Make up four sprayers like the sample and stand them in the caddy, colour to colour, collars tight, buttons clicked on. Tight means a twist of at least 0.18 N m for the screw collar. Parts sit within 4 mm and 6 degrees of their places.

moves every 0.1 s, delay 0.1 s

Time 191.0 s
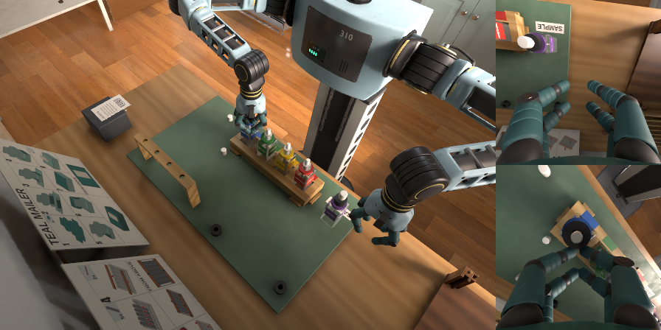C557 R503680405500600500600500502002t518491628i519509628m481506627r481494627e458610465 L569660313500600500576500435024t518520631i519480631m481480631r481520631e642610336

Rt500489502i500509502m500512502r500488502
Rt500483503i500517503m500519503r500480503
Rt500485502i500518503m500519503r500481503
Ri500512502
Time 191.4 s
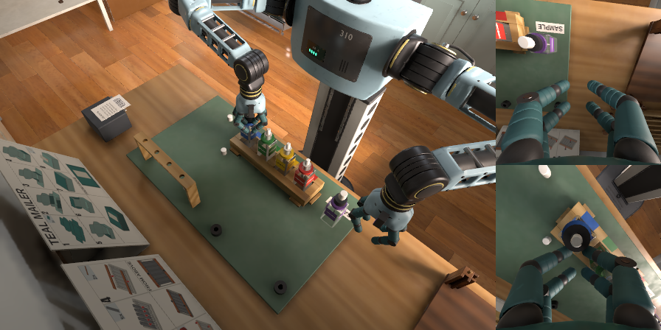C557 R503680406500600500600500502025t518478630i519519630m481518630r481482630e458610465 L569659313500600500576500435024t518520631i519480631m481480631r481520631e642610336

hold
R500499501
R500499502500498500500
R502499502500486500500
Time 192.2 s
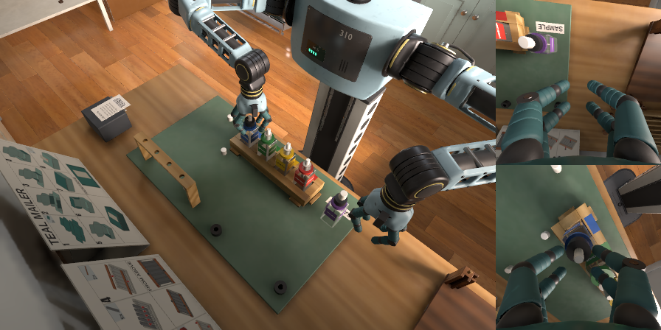C557 R504680406500600500595500532039t518472631i519527631m481527631r481473631e458610464 L569660313500600500576500435024t518520631i519480631m481480631r481520631e642610336

R503499503500479500500t500504500i500495500m500496500r500505500
hold
Rt500504500i500495500m500495500
R500500501t500504500i500495500m500496500r500505500
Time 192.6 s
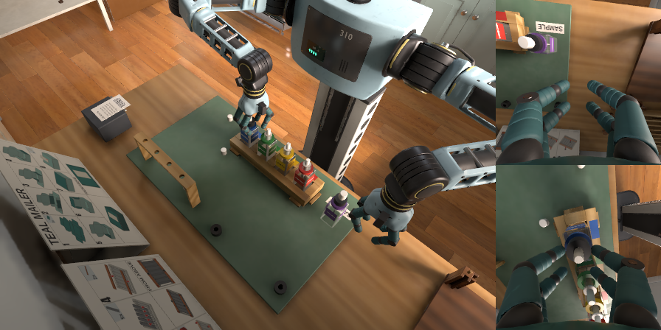C557 R506680406500600500584500554032t518476631i519524631m481525631r481477631e458610464 L569660313500600500576500435024t518520631i519480631m481480631r481520631e642610336

Rt500504500i500498500m500496500r500504500
Rt501500500m500498500r500501500
Rt500507497i500485495m500488496r500511496
Rt500516494i500472488m500476490r500524489
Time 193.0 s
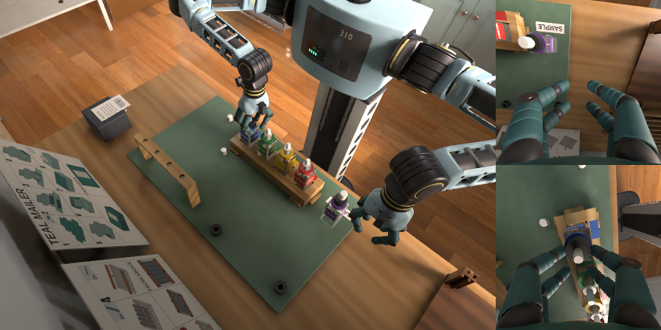C557 R506680406500600500584500554030t519477631i519523632m481521631r481480631e458610464 L569659313500600500576500435024t518520631i519480631m481480631r481520631e642610336

R500500501500502500500t500524490i500463480m500468483r500533482
R498499501500514500500i500465481m500476486r500524486
R496499500500528500500i500466483m500484491r500516491
R494499499500540500500t500516495i500475490m500492497r500508497e500498502
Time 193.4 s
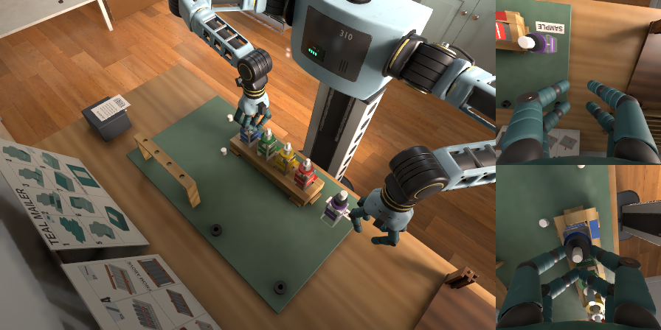C557 R505680406500600500588500548025t519479630i519520631m481506625r481495625e458610464 L569660313500600500576500435024t518520631i519480631m481480631r481520631e642610336

R493500499500545500500e500497502
R494500500500535500500t500513496i500479492m500495498r500505498
R497500501500521500500t500515495i500476490m500491496r500508496
Rt501514495i500476489m500488494r500512494
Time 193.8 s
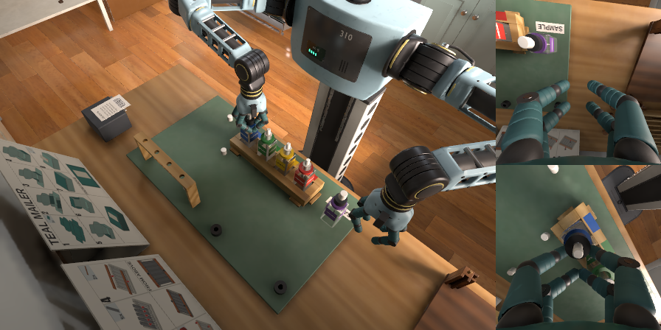C557 R503680405500600500600500507006t518487628i519510628m481507626r481495626e458610465 L569660313500600500576500435024t518520631i519480631m481480631r481520631e642610336

Rt500510496i500482490m500485492r500515492
Rt500506497i500488493m500486492r500514492
Ri500489494
R500500502t500481505i500525506m500521505r500477505
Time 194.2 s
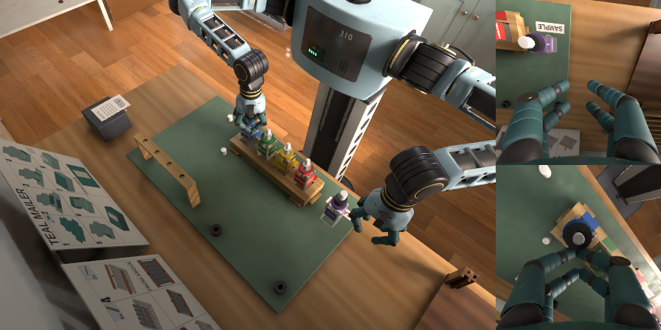C557 R503680405500600500600500503000t518491626i519503625m481506626r481495626e458610465 L569660313500600500576500435024t518520631i519480631m481480631r481520631e642610336

hold
Ri500525506
Ri500517503
Ri500506501
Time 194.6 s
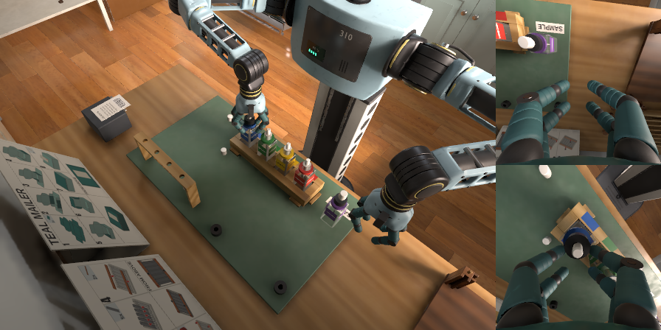C557 R503680406500600501600500503037t518473631i519527631m481525631r481474631e458610465 L569659313500600500576500435024t518520631i519480631m481480631r481520631e642610336

Ri500501500m500502500
R501499501500493500500
R503499502500479500500
R506500503500466500500
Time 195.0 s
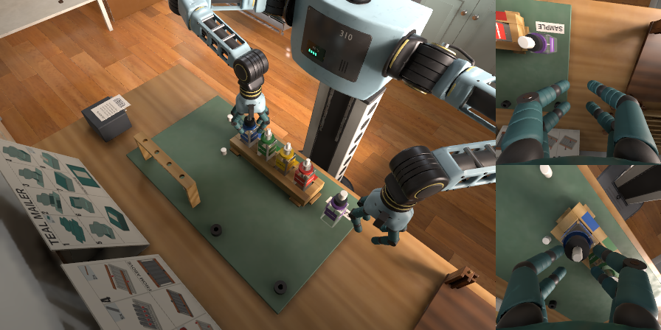C557 R503680406500600501600500506039t518473631i519528631m481527631r481473631e458610465 L569660313500600500576500435024t518520631i519480631m481480631r481520631e642610336

R507500504499456500500
R507500503499459500500
R504500503500472500500
R502500502500486500500t500505500i500495500m500495500r500505500
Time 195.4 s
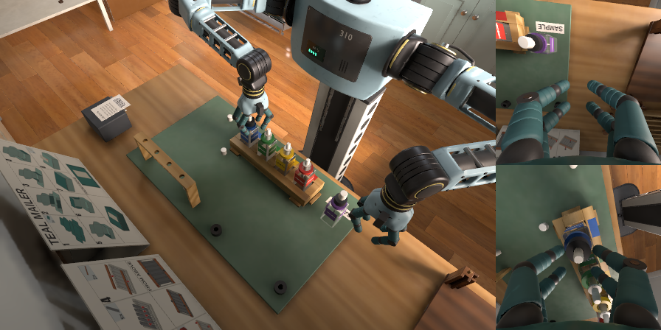C557 R505680406500600500586500550039t518473631i519528631m481527631r481473631e458610464 L569659313500600500576500435024t518520631i519480631m481480631r481520631e642610336

hold
Rt500506500i500495500m500495500
Rt500505500i500495500m500495500r500505500
Rt500502500i500499500m500498500r500502500
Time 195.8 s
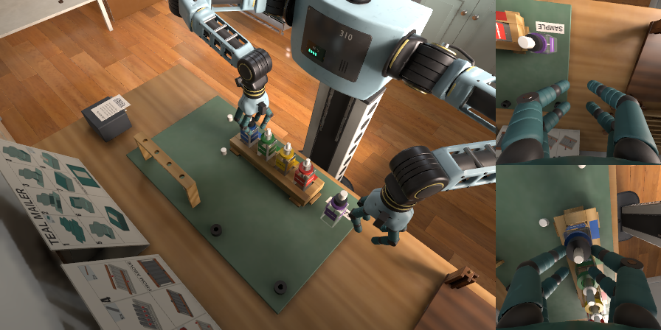C557 R506680406500600500584500554030t518478631i519524631m481522631r481478631e458610464 L569660313500600500576500435024t518520631i519480631m481480631r481520631e642610336

Rt500507498i500488497m500489497r500510497
Rt500515494i500476491m500479492r500520492
Rt500519492i500470487m500474488r500526488
R499499501500507500500t500520491i500468484m500478488r500522488
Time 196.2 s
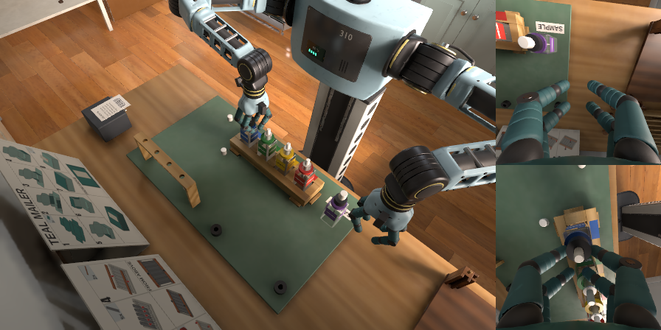C557 R506680406500600500584500554025t518481630i519522631m481506626r481494626e458610464 L569660313500600500576500435024t518520631i519480631m481480631r481520631e642610336

R497499500500521500500t500520491i500468484m500486492r500514492
R495499499500535500500t500514495i500475490m500493497r500507497e500498501
R493499499500544500500t500510497i500482493m500499500r500501500e500497502
R494499500500541500500t501508498i500484495m500501501r500499501
